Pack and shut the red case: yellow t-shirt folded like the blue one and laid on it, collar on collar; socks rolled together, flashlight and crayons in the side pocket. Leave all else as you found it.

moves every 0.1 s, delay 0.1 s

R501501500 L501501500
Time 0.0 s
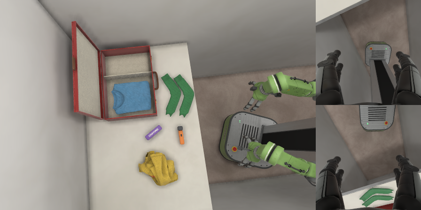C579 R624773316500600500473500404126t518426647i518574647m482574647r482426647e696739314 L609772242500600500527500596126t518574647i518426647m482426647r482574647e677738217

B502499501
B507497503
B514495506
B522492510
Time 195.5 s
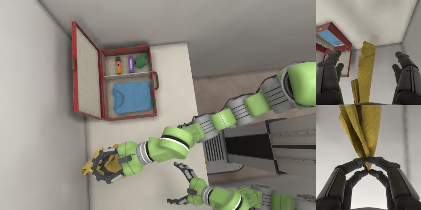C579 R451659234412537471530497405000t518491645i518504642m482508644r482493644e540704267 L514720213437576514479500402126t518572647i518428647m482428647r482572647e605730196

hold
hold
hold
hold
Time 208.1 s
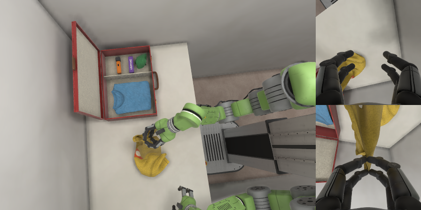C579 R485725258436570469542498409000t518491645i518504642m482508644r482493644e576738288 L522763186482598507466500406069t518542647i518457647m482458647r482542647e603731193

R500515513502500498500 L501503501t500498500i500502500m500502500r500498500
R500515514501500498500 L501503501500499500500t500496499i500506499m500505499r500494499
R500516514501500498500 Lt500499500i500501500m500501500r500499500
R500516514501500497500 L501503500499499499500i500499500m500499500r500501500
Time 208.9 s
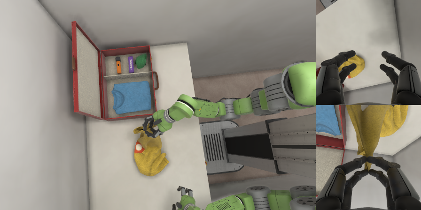C579 R485737269442576471542498409000t519491645i518504642m482508644r482493644e580740291 L522765186483598506467500406061t518539647i518461646m482462646r482538646e603731193

hold
hold
Ri500478488
hold
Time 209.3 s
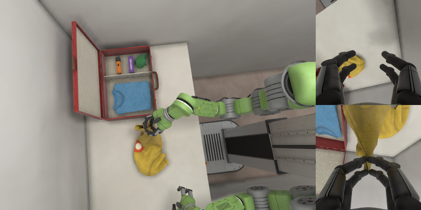C579 R485739270442577471542498409000t519491645i518504642m482508644r482493644e581740292 L522765186483598506467500406061t518539647i518462647m482462646r482538646e603732193

hold
Rt500519490
hold
hold
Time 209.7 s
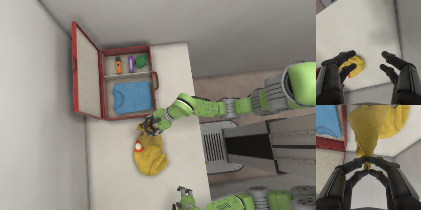C579 R485739270442577471542498409000t519491645i518504643m482508644r482493644e581740292 L521765186483598506467500406061t518539647i518462647m482462646r482538646e603732193

Ri500478487
Rm500473485
hold
hold
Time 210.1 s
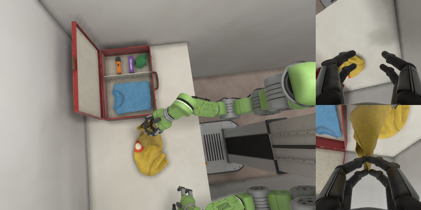C579 R485739270442577472542498409000t519491645i518504643m482508644r482493644e581740292 L522765186483598506467500406061t518539647i518462647m482462646r482538646e603732193

Rr500527484
hold
hold
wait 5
L490508506500498499500t500499500i500502500m500502500r500498500
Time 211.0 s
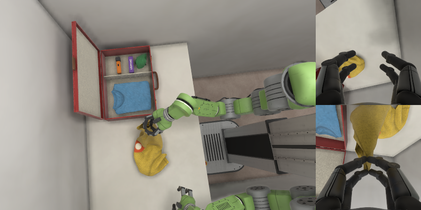C579 R485739270442577472542498409000t519491645i518504643m482508644r482493645e581740292 L521765186483598506467500406061t518539647i518462647m482462646r482538646e603732193

L478516512500496498500t500495499i500508499m500508499r500492499e478499500
L472520514499496497500t500498500i500502500m500502500r500498500
L472520514499496497500t500496500i500505500m500505500r500495500
L472519514499496498500t500491499i500512498m500512498r500488498
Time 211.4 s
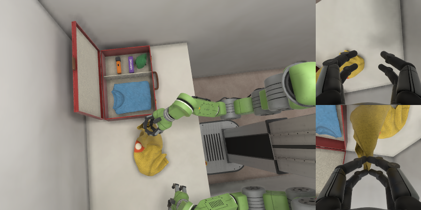C579 R485739270442577472542498409000t519491645i518504643m482508644r482493645e581740292 L514770190486599504471500404053t518535646i518467646m482466646r482533646e596732193

L473519514500496498500t500499500i500501500m500501500r500500501
L473519515500497498500t500495499i500507499m500507499r500493499
L473519514499496499500t500501500i500496501m500497501r500503501
L474518514499496499500t500499501i500498501
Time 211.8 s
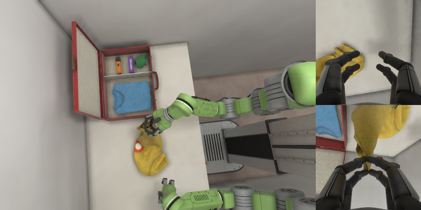C579 R485739270442577472542498409000t519491645i518504643m482508644r482493645e581740292 L502778195491600503476501403044t518531646i518472646m482471646r482529646e584732195

L475519513500496498500t500500501i500497501
L476519513500497498500m500499501
L478518512500497498500i500501500r500499500
L481518512500498498500r500500501
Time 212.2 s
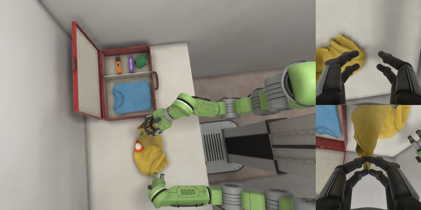C579 R485739270442577472542498409000t519491645i518504643m482508644r482493645e581740292 L492786201495600501482500402044t518530647i518470647m482470646r482530646e572730197

L482518511499498498500
L482518511499498498500t500499500m500501500r500499500
L483516510500497498500r500499500
L490510506
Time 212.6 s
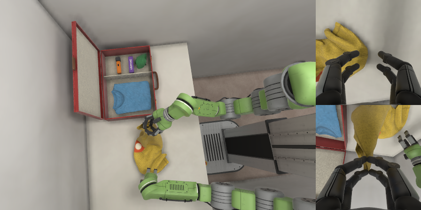C579 R485739270442577472542498409000t519491645i518504643m482508644r482493645e581740292 L484793206499600500485500401043t518530647i518471647m482470647r482530647e561726199

L496504502
hold
hold
R502500500
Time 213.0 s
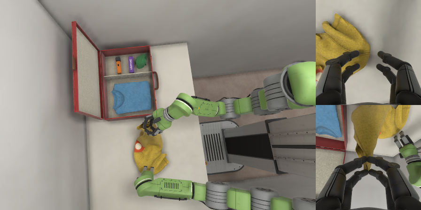C579 R485739271442577471542498409000t519491645i518504643m482508644r482493645e581740292 L481796207500600500487500401042t518529647i518471647m482471647r482529647e557724200

hold
hold
L501500499
L501500499
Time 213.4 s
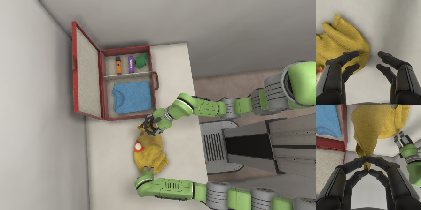C579 R485739271442577471542498409000t519491645i518504643m482508644r482493645e581740292 L481796207500600500486500401042t518529647i518471647m482471647r482529647e557724200

hold
hold
L500507500499501500500
L499515501499502500500
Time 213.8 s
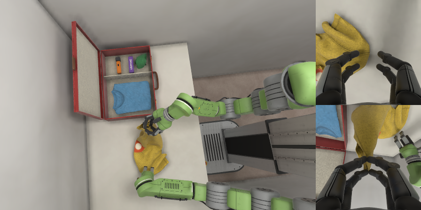C579 R485739271442577471542498409000t519491645i518504643m482508644r482493645e581740292 L481796207500600500486500401042t518529647i518471647m482471647r482529647e557724200

L499519502500503500500
L499518502
L499518502500502501500
L499517502500502501500
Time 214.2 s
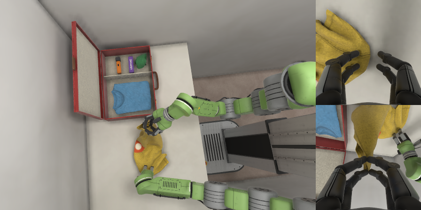C579 R485739271442577472542498409000t519491645i518504643m482508644r482493645e581740292 L480803208500600500483500401042t518529647i518471647m482471647r482529647e555723200

L500515501
L500511500
L501510500
L501510500
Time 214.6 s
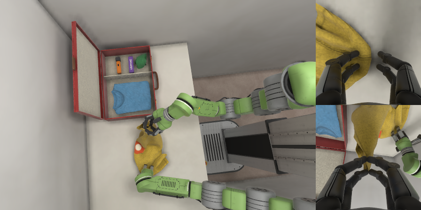C579 R485739271442577471542498409000t519491645i518504643m482508644r482493645e581740292 L479809208500600500482500402042t518529647i518471647m482471647r482529647e552722201

hold
L502505499500501500500
hold
hold
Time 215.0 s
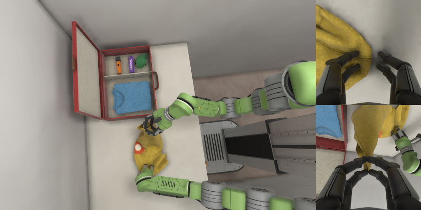C579 R485739271442577471542498409000t519491645i518504643m482508644r482493645e581740292 L479810208499600500481500402042t518529647i518471647m482472646r482529647e552722201

hold
hold
Lm500499501
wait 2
Lm500498502
Lt500499500i500501500m500499501r500498500
Lt500496499i500505499m500504500r500495499
Lt500499500i500501500m500500501r500499500
Lt500499500i500501500m500501500r500498500
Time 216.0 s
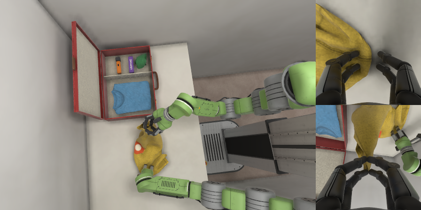C579 R485739271442577471542498409000t519491645i518504643m482508644r482493645e581740292 L479810208499600501481501402040t518528646i518472646m482472646r482527647e552722201

Lt500492498i500511497m500512498r500488497
Lt500498500i500502500m500502501r500498500
Lt500494499i500509498m500508499r500491498
Lt500503501i500496502m500497502r500505501
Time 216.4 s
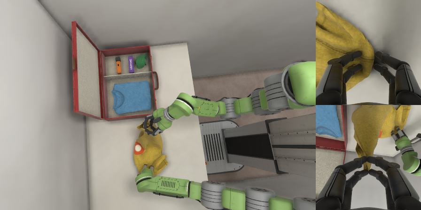C579 R485739271442577471542498409000t519491645i518504643m482508644r482493645e581740292 L479810209499600501481501402028t518522645i518479645m482478645r482520645e552722201

Lt500502501m500496502r500504501
Lt500502501i500497501m500497502r500502501
L503504500t500494499i500508498m500506499r500491498
Lt500499500i500500501m500498501r500500501
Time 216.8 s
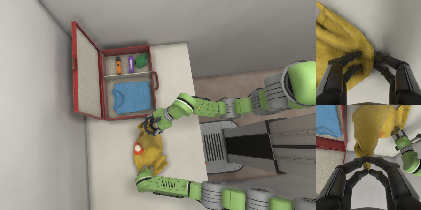C579 R485739271442577471542498409000t519491645i518504643m482508644r482493645e581740292 L479810208499600500481500402032t518524647i518477646m482478645r482523646e552722201

Lt500499500i500501500m500499501r500499500
Lt500492498i500511497m500511498r500489497
Lt500482494i500523491m500522492r500476490
Lt500478490i500529486m500529487r500470485
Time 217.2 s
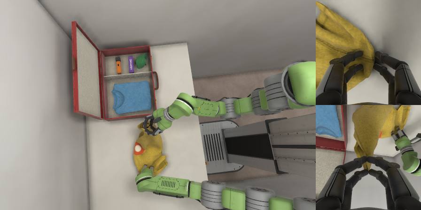C579 R485739271442577471542498409000t519491645i518504643m482508644r482493645e581740292 L479810209499600500481500402023t518520646i518482645m482481645r482518646e552722201

Lt500484493i500522489m500522490r500478489
Lt500492497i500511496m500513496r500488495
Lt500492498i500510497m500512496r500489496
L502502501t500493498i500509497m500511496r500490496
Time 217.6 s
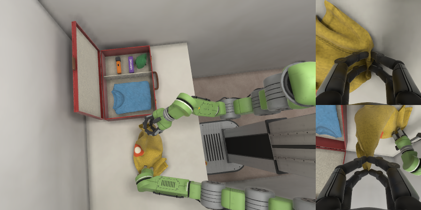C579 R485739271442577471542498409000t519491645i518504643m482508644r482493645e581740292 L479811208500600500481500402000t518510643i518494641m482491642r482507642e552722201

Lm500510497r500489496
Lt500488495i500515493m500516493r500483493
Lm500517493r500482492
Lt500484492i500521489m500522488r500477488
Lt500483492i500522488m500524488r500476487
Lt500483491m500524487
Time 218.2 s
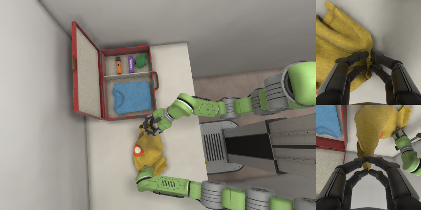C579 R485739271442577471542498409000t519491645i518504643m482508644r482493645e581740292 L479811209499600500481500402000t518509644i518494643m482492643r482507643e552722201

Li500522487
L502503501t500482491i500523487r500475486
hold
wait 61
R502506499501501499500 L502492499500502501500
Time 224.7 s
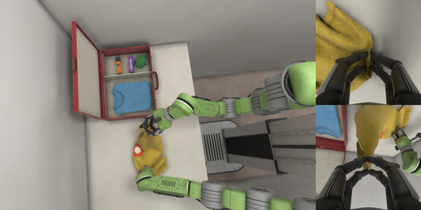C579 R485739271442577471542498409000t519491645i518504643m482508644r482493645e581740292 L479811209499600500481500402000t518509645i518493643m482492643r482507643e552722201

R503510499501501498500 L503480499500504502500
R505512498501501497500 L502472498500504503500m500525487
R505512498502501497500 L502470498500504504500r500475486
R505513498502501498500 L503470498500505504500
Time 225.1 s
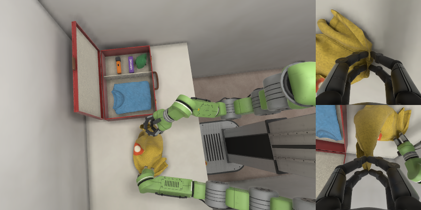C579 R486743270445579473541498409000t519491645i518504643m482508644r482493645e582741292 L479802209496600500476499403000t518509645i518493643m482492644r482507643e557725201

R504512498501501498500 L503470498500505503500i500524487m500525486r500474486
R504513499501502497500 L501471498500505503500
R503514499501502497500 L500471499500505503500
R503515499501501497500 L500471499499507505500t500482490i500524486r500474485
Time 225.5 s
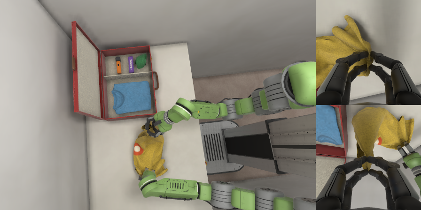C579 R487748270447581476539498408000t519491645i518504643m482508644r482493645e584741291 L480790208490600501469498405000t518509645i518494643m482492644r482507644e563727200

R503516499502500497500 L500471499498509506500
R504517499502500497500 L501472499497510507500
R503517499501501497500 L500472499497510507500
R503517499501501497500 L500472499497510507500
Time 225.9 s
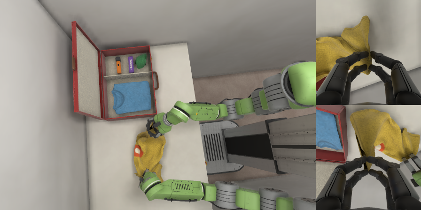C579 R488755269451584478538498407000t519491645i518504643m482508644r482493645e585742291 L479778207481598500458492410000t518509645i518494643m482492644r482507644e567728200

R502517499501501497500 L499472498497510508500
R502518499502501497500 L499472498497510508500
R503517499502501497500 L499472499498510507500
R503517499501501497500 L499472499498510507500
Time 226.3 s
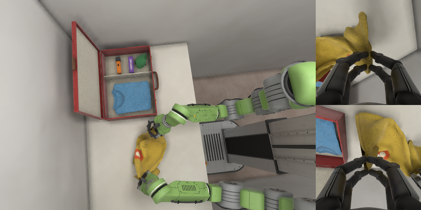C579 R489762269454587481536498407000t519491645i518504643m482507644r482493645e586743291 L478765207470595499447483417000t518509645i518494643m482492644r482507644e571728199

R502517499501501497500 L499472498497509507500
R502517499502500497500 L499472498497509507500
R503517499502500497500 L499472499498510508500
R503517499501501498500 L499473499498510508500
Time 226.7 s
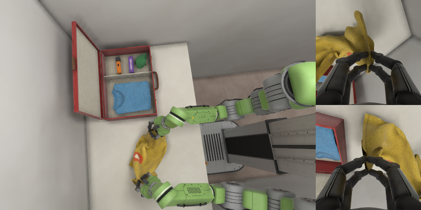C579 R489769269458589483536499407000t519491645i518504643m482507644r482493645e586743291 L477753206460592501438474426000t519509645i518494643m482492644r482507644e573727199

R502517499501501498500 L500474499497509507500
R502511500 L500483499498506504500
hold
hold
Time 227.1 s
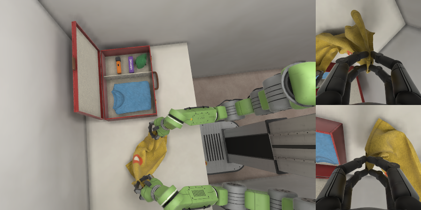C579 R490774269460590484535499406000t519491645i518504643m482507644r482493645e587744291 L477744206453588503433467434000t519509645i518494643m482492644r482507644e574726198

hold
hold
hold
hold
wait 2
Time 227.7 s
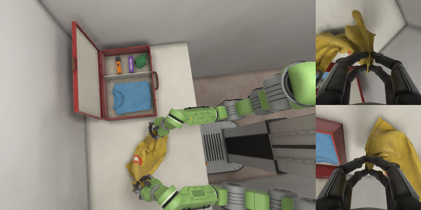C579 R490774269460590484535499406000t519491645i518504643m482507644r482493645e587744291 L476745206453588503433467434000t519509645i518494643m482492644r482507644e574726198

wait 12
R501501499
R501502499t500516491i500482490m500478488r500523487
R501502500t500506497i500495498m500491496r500509496
R501502500t500497501i500508503m500504502r500496501 Lt500481490
R501502500t500490501i500516504m500512502r500488502
